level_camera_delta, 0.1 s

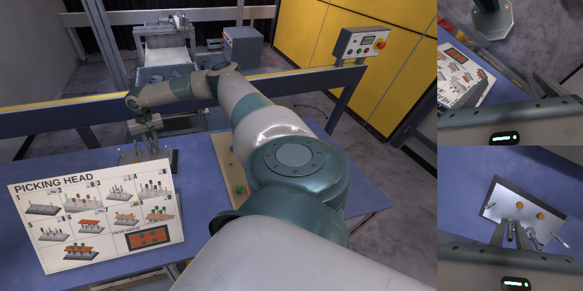R -290 652 635, 0 100 0, -91 0 -42, 26. L -464 352 -15, 0 100 0, -46 0 -89, 128. Base. Head -62 45. Camera 719, 0 70 71, 100 0 0

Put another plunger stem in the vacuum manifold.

R499509500500500500474 L500500500500500500500 B500500500
